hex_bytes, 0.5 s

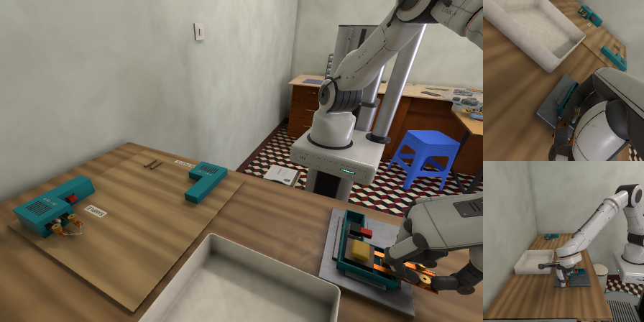R 320 391 237, 0 100 0, -95 0 32, 6, tips 26 47 154, 25 85 157, 9 63 99, -14 58 89, -30 58 80. Base. Camera 433, 0 51 86, 100 0 0

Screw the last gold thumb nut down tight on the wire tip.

800800800800800800FFF73F86C7FA8B97997FC800800800800800800800800800800800800
